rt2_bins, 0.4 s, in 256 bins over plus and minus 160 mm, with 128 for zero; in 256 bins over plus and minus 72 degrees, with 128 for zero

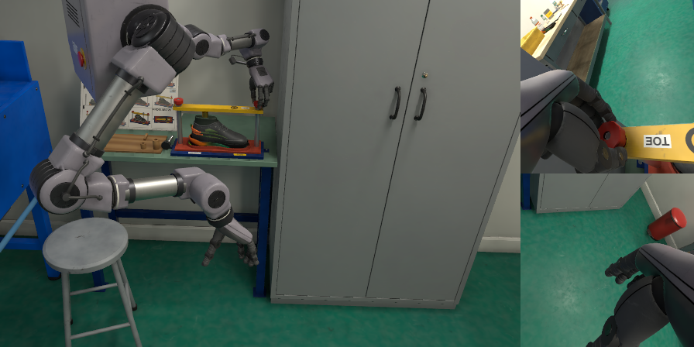R 142 -299 882, -28 -9 -96, 96 6 -29, 96, tips 15 -12 123, 26 105 124, 5 106 125, -16 106 122, -40 102 103. L 598 347 991, 0 0 -100, 0 100 0, 31, tips 18 -23 124, 22 -68 126, 5 -69 125, -12 -41 57, -27 -39 51. Base. Camera -267 -1127 1691, 44 74 -51, 87 -50 4

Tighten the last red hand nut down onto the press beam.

0 128 128 128 128 128 128 0 128 128 128 128 128 128 128 128 128 128 128 128 128 128 128 128 129 128 129 128 147 154 128 133 128 129 123 128 128 124 128 128 128 128 128 128 128 128 128 128
